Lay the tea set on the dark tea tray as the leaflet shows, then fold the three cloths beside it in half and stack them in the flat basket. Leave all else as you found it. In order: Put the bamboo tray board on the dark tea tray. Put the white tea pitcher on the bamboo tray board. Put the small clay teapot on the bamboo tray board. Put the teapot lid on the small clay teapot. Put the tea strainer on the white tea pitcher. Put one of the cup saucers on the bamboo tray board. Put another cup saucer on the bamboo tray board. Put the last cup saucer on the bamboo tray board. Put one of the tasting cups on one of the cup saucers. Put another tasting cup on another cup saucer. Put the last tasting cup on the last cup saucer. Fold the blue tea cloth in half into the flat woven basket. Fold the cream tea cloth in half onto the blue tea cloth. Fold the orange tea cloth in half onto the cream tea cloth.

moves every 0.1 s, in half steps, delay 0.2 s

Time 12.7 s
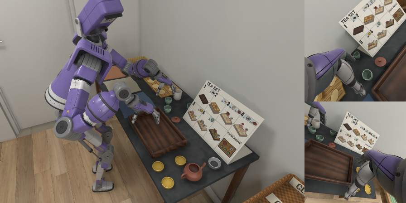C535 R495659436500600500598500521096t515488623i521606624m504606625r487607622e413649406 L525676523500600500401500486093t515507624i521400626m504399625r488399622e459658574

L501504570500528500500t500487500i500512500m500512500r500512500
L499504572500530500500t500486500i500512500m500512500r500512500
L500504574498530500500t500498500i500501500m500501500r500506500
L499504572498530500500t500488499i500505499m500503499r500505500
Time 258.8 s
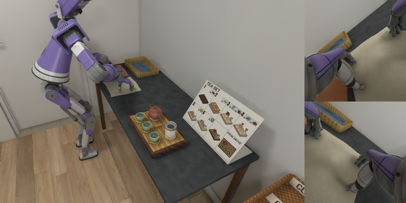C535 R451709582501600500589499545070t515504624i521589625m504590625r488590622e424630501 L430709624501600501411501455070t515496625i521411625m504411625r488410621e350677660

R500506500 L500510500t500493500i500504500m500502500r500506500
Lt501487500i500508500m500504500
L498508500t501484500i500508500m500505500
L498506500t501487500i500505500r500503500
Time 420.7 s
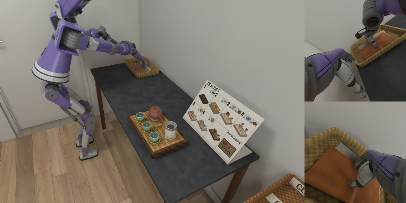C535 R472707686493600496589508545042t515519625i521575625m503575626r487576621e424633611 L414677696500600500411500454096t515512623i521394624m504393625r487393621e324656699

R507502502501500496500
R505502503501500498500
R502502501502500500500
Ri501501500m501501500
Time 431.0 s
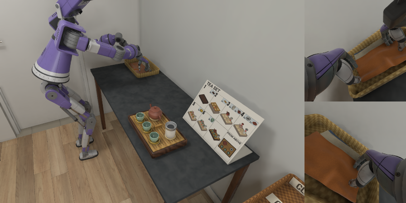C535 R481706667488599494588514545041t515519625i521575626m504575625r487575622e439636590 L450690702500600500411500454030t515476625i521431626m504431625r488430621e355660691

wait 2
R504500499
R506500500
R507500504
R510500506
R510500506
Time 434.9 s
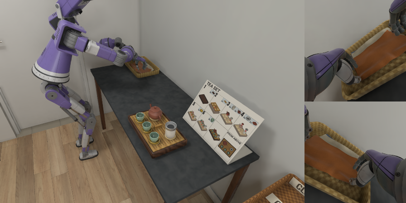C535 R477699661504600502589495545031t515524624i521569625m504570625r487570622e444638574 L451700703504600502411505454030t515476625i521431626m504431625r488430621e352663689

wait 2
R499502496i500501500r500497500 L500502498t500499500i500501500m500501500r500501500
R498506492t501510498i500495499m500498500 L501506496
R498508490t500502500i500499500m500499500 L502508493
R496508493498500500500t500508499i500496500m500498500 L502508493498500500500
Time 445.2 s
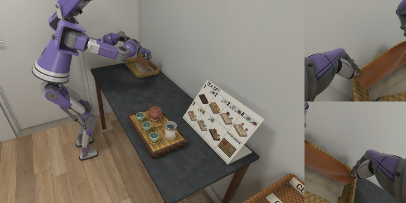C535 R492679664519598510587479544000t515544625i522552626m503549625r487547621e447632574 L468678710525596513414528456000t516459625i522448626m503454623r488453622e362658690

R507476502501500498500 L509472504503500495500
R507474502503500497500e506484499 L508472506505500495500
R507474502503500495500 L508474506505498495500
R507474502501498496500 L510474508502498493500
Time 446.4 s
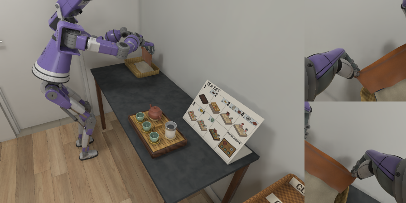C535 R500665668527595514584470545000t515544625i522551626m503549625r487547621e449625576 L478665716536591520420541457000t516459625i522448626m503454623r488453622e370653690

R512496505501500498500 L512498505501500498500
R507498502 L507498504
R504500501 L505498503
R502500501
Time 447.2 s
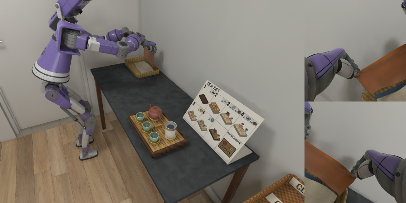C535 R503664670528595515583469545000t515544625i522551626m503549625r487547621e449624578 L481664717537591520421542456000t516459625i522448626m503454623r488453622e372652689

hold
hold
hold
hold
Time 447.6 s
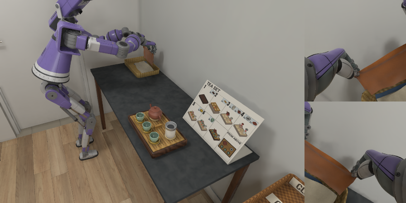C535 R503664670528595515583468545000t515544625i522551626m503549625r487547621e449624578 L481664717537591520421542456000t516459625i522448626m503454623r488453622e372652689

hold
hold
hold
hold
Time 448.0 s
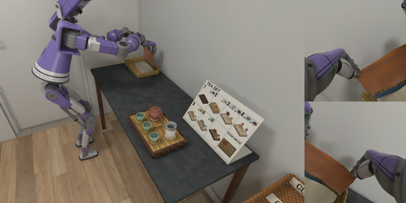C535 R503664670528595515583469545000t515544625i522551626m503549625r487547621e449624578 L481664717537591520421542456000t516459625i522448626m503454623r488453622e372652689

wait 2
R502502500 L500504502
R504506501501500498500 L500508502
R505512503503498495500 L500512500
R507514504504498493500 L500514500
R509514504504500493500 L500516500
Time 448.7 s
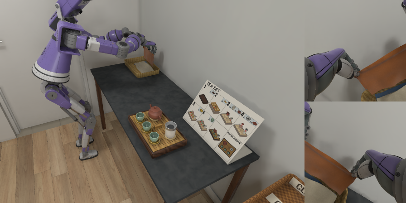C535 R503664670528595515583468545000t515544625i522551626m503549625r487547621e449625578 L481665717537591520421542456000t516459625i522448626m503454623r488453622e372652689

R507516504504500493500 L502518501500498500500
R507518504504500493500 L502518501
R507520502503500495500 L500518500
R504520501501500498500e498506500 L498518499e495502503
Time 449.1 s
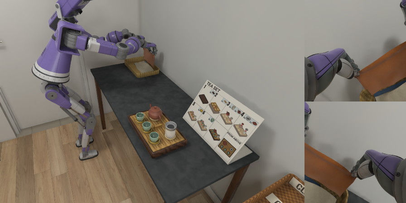C535 R505668671533593518581462545000t515544625i522551626m503549625r487547621e448628578 L481669717537591520421542456000t516459625i522448626m503454623r488453622e372653688

R500520500501500498500e500504498 L498518499
R495516497e499508496 L493516498
R490514494 L488514495
R488512493 L486510493502502500500
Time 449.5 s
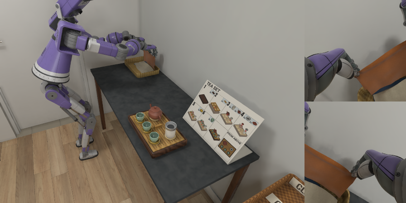C535 R505672671535591520580459544000t515544625i522551626m503549625r487547621e447630578 L481673717537591520421542456000t516459625i522448626m503454623r488453622e370654688

R486512493500502500500 L486510493
R485512491 L486512493
R485512491 L488510495
R488510493 L488510495
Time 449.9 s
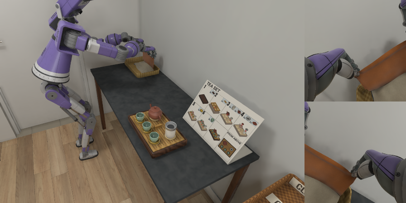C535 R503675670536591520580459544000t515544625i522551626m503549625r487547621e446632576 L478675716537590521421543457000t516459625i522448626m503454623r488453622e367657688

R488508495 L488508495500502500500
R490508494500502500500 L491506496
R495506495 L493506498
hold
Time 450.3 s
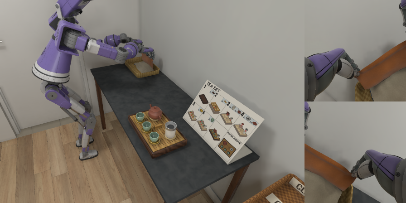C535 R500677669536591520580459544000t515544625i522551626m503549625r487547621e446634575 L476677714537590521420543457000t516459625i522448626m503454623r488453622e364658688

R500500500
hold
hold
hold
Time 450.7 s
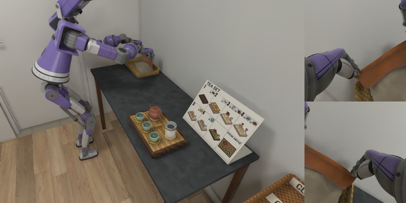C535 R499678668536591519581459543000t515544625i522551626m503549625r487547621e446634574 L475678714537590520420543457000t516459625i522448626m503454623r488453622e364659688

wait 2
R502500501 L502500501
R507502504 L507500502498500500500
R514502507 L512500505499500502500
R516502508 L516502508499500502500
R516502508499500502500 L519502510499500502500
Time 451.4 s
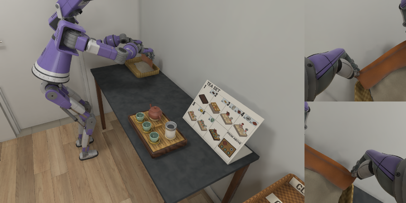C535 R500678669536591519581459543000t515544625i522551626m503549625r487547621e446634575 L476678714537591520420542457000t516459625i522448626m503454623r488453622e365658688

R516504508 L516500508499500502500
R519504510 L516504506499500502500
R516506508 L514508507497500503500
R509512504499500502500 L505514505497500505500
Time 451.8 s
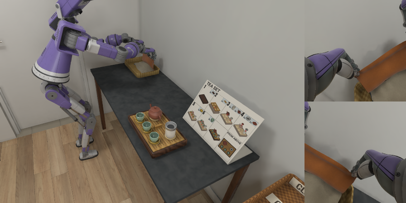C535 R504679671535592519581461543000t515544625i522551626m503549625r487547621e445633580 L480678716535592519419540457000t516459625i522448626m503454623r488453622e370655687

R502518500497500505500 L498516500499500504500
R496520499497500505500 L493518496497500505500
R493520496497500505500 L493518496497500505500
R490518494497500505500e501500498 L490516494497500505500
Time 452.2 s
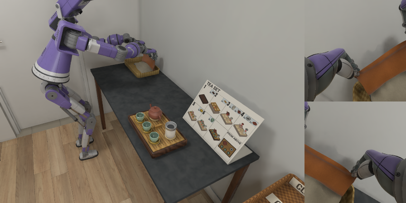C535 R506681671533593518582463544000t515544625i522551626m503549625r487547621e444633582 L481681717533593517418537456000t516459625i522448626m503454623r488453622e371654687

R488516493497500505500e501498496 L488516493497500505500
R486514493497500505500e500502494 L486514495497500505500
R486516493498500507500 L486512495498500507500
R486516493498500507500 L488516495498500507500
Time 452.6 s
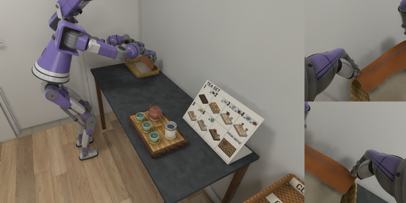C535 R503685670529594515583467545000t515544625i522551626m503549625r487547621e444634581 L478685715529595515417532455000t516459625i522448626m503454623r488453622e370655687

R488512493497500505500 L488512495497500505500
R485514491497500505500 L486516493497500505500
R486514493497500505500 L488514493497500505500
R488514493495500505500 L488512493497500505500
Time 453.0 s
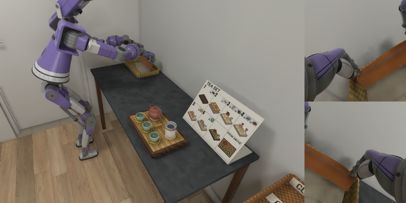C535 R501688669525596514584471545000t515544625i522551626m503549625r487547621e444635580 L476688714525596513415528455000t516459625i522448626m503454623r488453622e369656687

R488514493495500505500 L488514495498500507500
R485514491498500507500 L488516495496500507500
R485516491498500507500 L488514493495500505500
R488514493497500505500 L488512493497500505500
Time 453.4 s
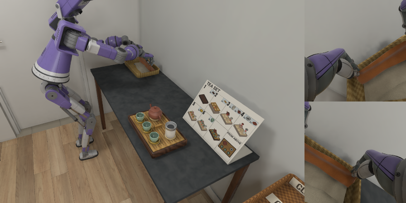C535 R497692667521597511586476546000t515544624i522552626m502549625r487547621e444636579 L473691713520597511414523454000t516459625i522448626m503454623r488453622e367657687

R486514493497500505500 L488514495497500505500
R486514493497500505500 L488514495497500505500
R486514493497500505500 L488514493498500507500
R488514493496500507500 L488514493498500507500
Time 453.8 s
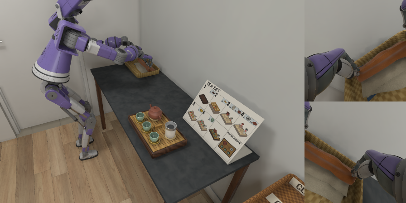C535 R494695665517598509586481546000t515544624i522552626m502549625r487547621e444637578 L470694711517598508413519454000t516458625i522448626m503454623r488453622e366658687

R488516493496500507500 L486514493497500505500
R486514493497502505500 L486514495497500505500
R486512493497500505500 L488512495497500505500
R490510494497500505500 L491510496497500505500
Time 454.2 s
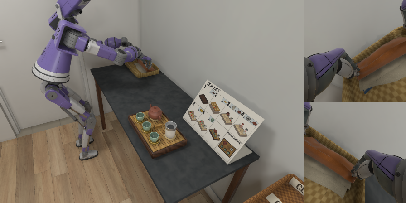C535 R491698664513599507587485547000t515544624i522552626m502549625r487547621e443638577 L467697710513599507413515454000t516458625i522448626m503454623r488453622e365659687

R493510496 L493508498
R493508498499500502500 L496506499499500502500
L498504499
R500500498 L498502499
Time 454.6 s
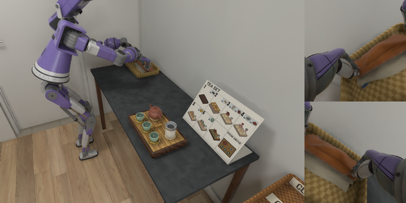C535 R488700663510599505588489547000t515544624i522552626m502549625r487547621e443639577 L465700709510599505412511453000t516458625i522448626m503454623r488453622e364659687

hold
hold
hold
hold
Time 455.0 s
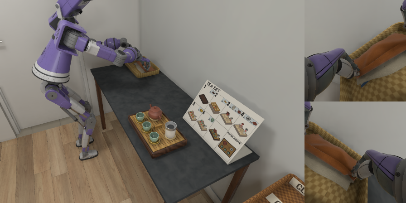C535 R488700662509599505588489547000t515545624i522552626m502549625r487547621e443639576 L464700708509599505412511453000t516458625i522448626m503454623r488453622e364660686

R498504500497500505500e503490505 L498502499497500505500
R496506499496500507500 L495506497496500509500
R496506499494500510500 L495506497494500510500
R497506497493500512500 L495506497495500512500
R498506499493500512500 L495506495495500512500
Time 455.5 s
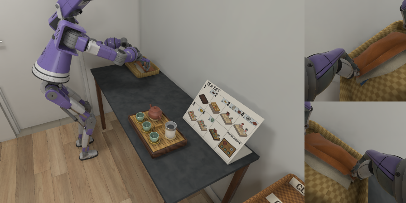C535 R487702662505600502588495547000t515545624i522552626m502549625r487547621e443638578 L464701708504600502412505453000t516458624i522448626m503454623r488453622e365659687

R496506499495500512500 L495508495493500512500
R496506499494500510500 L493508496495500512500
R495506497494500510500 L495506497494500510500
R496504499496502507500 L495506497496498507500
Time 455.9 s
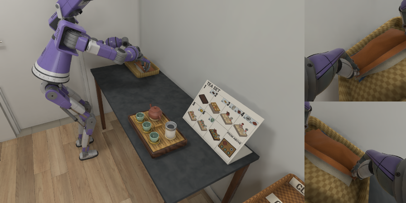C535 R486703662497600499588503547000t515545624i522552626m502549625r487547621e443637580 L462702707497600498412496453000t516458624i522448626m503454623r488453622e367657687

R498502499497502505500t506540475
R500502500499500502500 L498502500499500502500
R500502500
hold
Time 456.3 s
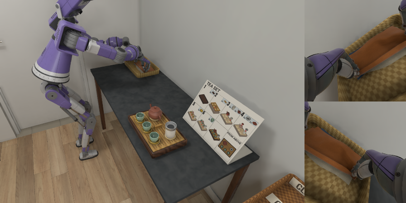C535 R485703661492600496588509547000t515545624i522553626m502550625r487547621e443637582 L461703706492600496412491453000t516457624i522448626m503454623r488453622e369656686

hold
Rt506539476i496473487r500501500 Lt505459475i496529485
Rt504527485i497482492m502495496r500506501 Lt503471485i497519491m502502498r499495501
Rt501501497i499502499m501508499r500512501 Lt500497496i499497499m501487502r499487501
Rt500481500i498514499m501514499r500520501 Lt499516500i499485499m500480502r499482500
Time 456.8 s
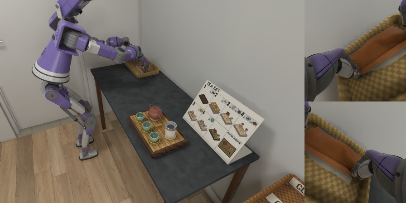C535 R485703661492600496588509547000t515545624i522552626m502549625r487547621e443637582 L461703706492600495412491453000t516457624i522448626m503454623r488453622e369656686

Rt499478500i495513498m501519500r500514500 Lt498520500i499483499m501484501r500486500
Rt500477501i497516498m501516500r501509499 Lt499522502i499484499m501484501r501491499
Rt499490501i499508500m501508501r500506499 Lt500509501i499493500m501493501r501493500
Rt500498500m500501500r500504500 Lt500502500i499499500
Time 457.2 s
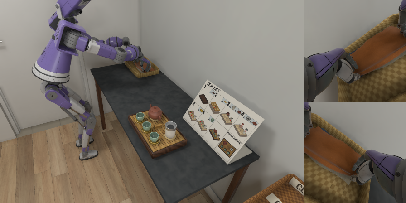C535 R485704661492600496588509547021t515529624i521564625m504566625r487565622e443637582 L461703706492600495412491453022t515471624i522433625m504436625r487435622e369656686

Ri501499501 Lt500498500i500502500r500497500
Rt500502500
Lt500499500
hold
hold
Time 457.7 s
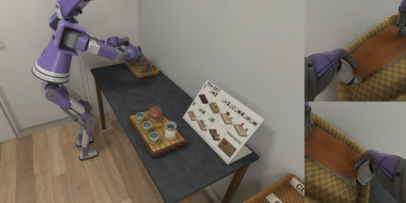C535 R485704661492600496588509547030t515524624i521569625m504569625r487570622e443637582 L461703706492600495412491453031t515476624i521430625m505430626r488430622e369656686

R500496500 L500496500
R500490500 L500490498502500500500
R500480498502500500500 L500482500501500498500
R500476498501500498500 L500478498501500498500
R498472499501500498500 L498472499
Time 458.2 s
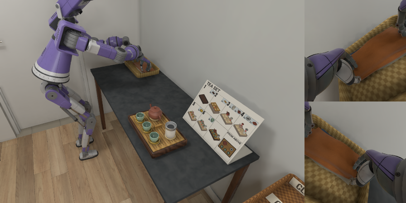C535 R485701661492600496588509547030t515524624i521569625m504569625r487570622e443636581 L461701706493600496412492453030t515476624i521431625m505430626r487430622e369656687

R495472497 L495472497501500498500
R494472493501500498500 L493472498501502498500
R490474494 L491474496501502498500e487496514
R488474493501500498500 L487474497501500498500
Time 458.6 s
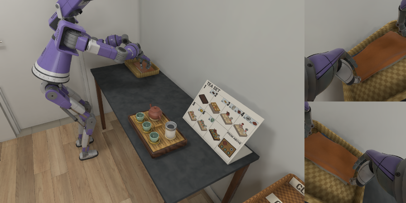C535 R485696661494600497588507547030t515524624i521569625m504569625r487570622e445635579 L460696706494600497412494453030t515476624i521431625m505430626r487430622e368656688

R487474491501500498500 L486474495501500498500
R487476491501500498500 L486476495501500498500
R487476491501500498500e508488484 L486476495501500498500
R485476491e508486484 L486476495
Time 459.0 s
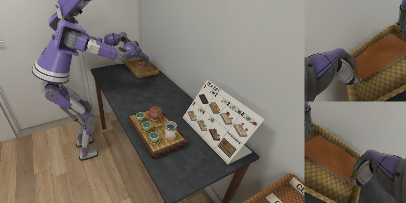C535 R482690659496600498588504547030t515524624i521569625m504569625r487570622e446633574 L458690705496600499412496453030t515476624i521431625m505430626r487430622e365656690

R487476491501500498500 L486474495501500498500
R487478491 L488478495
R487476491501500498500 L489478497501500498500
R490480494 L491482496
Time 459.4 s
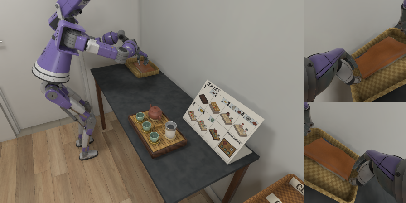C535 R479685657498600500588502547030t515524624i521569625m504569625r487570622e448631570 L455684704498600500412499453030t515476624i521431625m505430626r487430622e361656692

R493486496 L491486498
R495490495500500500500 L493490498500500498500
R497494497 L498492499
hold
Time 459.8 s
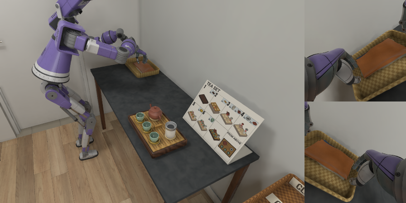C535 R477681656499600500588501547030t515524624i521569625m504569625r487570622e449630568 L453681704500600500412500453030t515476624i521431625m505430626r487430622e360656693

L500498500
R498500500
hold
R500500500
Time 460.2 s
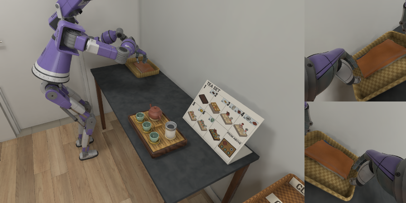C535 R477681655499600500588500547030t515524624i521569625m504569625r487570622e449630568 L453680703500600500412500453030t515476624i521431625m505430626r487430622e359656693

hold
R500500500t500497500i500503500m500503500r500503500 Lt500503500i500497500m499498499r500497500
R497498495t500492500i500509500m500509500r500509500 L496498499t500509500i500492500m499492499r500492500
R493498489t500486500i500514500m500514500r500513500 L490498494t500514500i500487500m500487500r500487500
R489496482t500483500i500517500m500517500r500515500 L485496489t500517500i500483500m500483500r500485500
R485494475500502498500t500482500i500518500m500517500r500517500 L480494486t500518500i500482500m500482500r500483500
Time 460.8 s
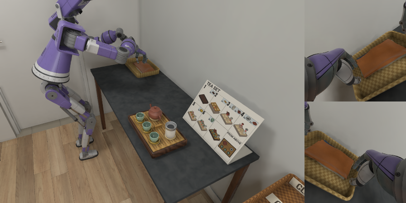C535 R477680655499600500588500547040t515520624i521574626m504575625r487575622e449630566 L452680703500600500412500453040t515481624i521426625m504426625r487425622e359656693

R484492471t500481500i500518500m500518500r500519500 L476494485t500518500i500484500m500482500r500483500
R482494469t500483499i500513500m500516500r500515500 L474494486t500517499i500487500m500483500r500483500
R482494469r500510499 L474494486m500489500
R482494469i500504499r500506499e505492470 L475494483i500494499r500494499
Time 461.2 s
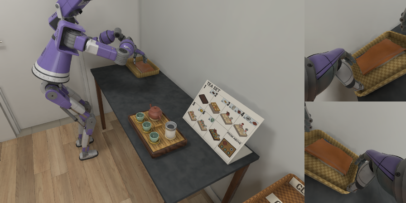C535 R474679650500600500589500546079t515500625i521595626m504594625r487594622e449631562 L448679701501600500412501453078t515500625i521406626m504406625r487407622e356658693

R482492469 L475492483
R484492469 L473494484
R484492469 L474492486r500499500
R482494469 L476494485500502502500
